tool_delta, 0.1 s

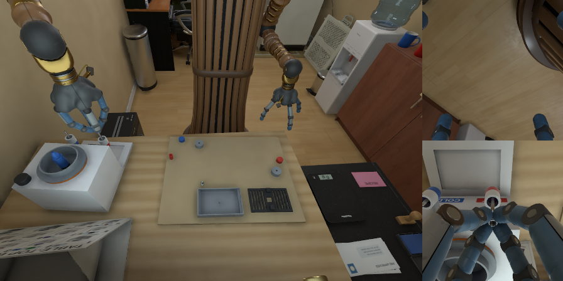R -381 495 475, 0 100 0, 68 0 -73, 8, tips 0 -14 179, 14 0 178, 0 14 179, -14 1 179. L 422 740 841, 11 99 0, -97 10 -22, 195, tips 0 110 179, 110 0 179, 0 -110 179, -110 0 179. Base. Camera 1492, 3 76 65, 100 -4 0

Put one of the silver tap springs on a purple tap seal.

R500500504500500500492t500504498i494499497m500492496r506501497 L500500500 B500500500
